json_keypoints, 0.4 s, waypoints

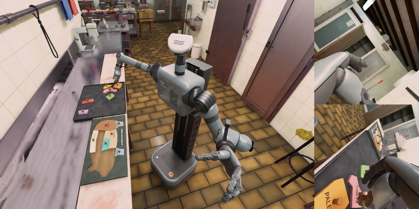R 217 -701 88, 46 -16 -87, 43 90 6, 25, tips 17 26 124, 25 67 125, 6 67 125, -13 40 67. L 396 504 437, 97 -18 17, -16 -98 -12, 96, tips 17 13 122, 29 -106 123, 6 -107 125, -18 -107 121. Base. Camera 638 558 874, -45 -60 -66, -80 60 -1
{"right": {"points": [161.4, -681.1, 192.7, 206.9, -720.7, 86.6, 226.3, -680.5, 89.4], "thumb": [16.9, 26.0, 123.9], "index": [25.4, 67.3, 124.7], "middle": [5.6, 67.2, 125.1], "ring": [-13.1, 40.0, 66.9]}, "left": {"points": [279.7, 525.3, 415.7, 386.4, 446.8, 429.7, 405.3, 560.4, 443.3], "thumb": [16.8, 12.6, 122.0], "index": [29.1, -106.0, 123.5], "middle": [5.6, -106.9, 124.6], "ring": [-18.0, -107.0, 121.0]}, "base": [0.0, 0.0, 0.000]}

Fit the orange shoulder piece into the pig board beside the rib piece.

{"right": {"points": [143.6, -701.5, 172.0, 186.4, -743.8, 65.7, 207.9, -704.3, 68.2], "thumb": [17.0, 25.7, 124.0], "index": [25.1, 67.4, 124.7], "middle": [5.6, 67.3, 125.1], "ring": [-13.2, 39.8, 67.0]}, "left": {"points": [280.9, 524.8, 415.8, 387.7, 446.2, 429.9, 406.5, 559.9, 443.4]}, "base": [0.2, 0.0, -0.001]}
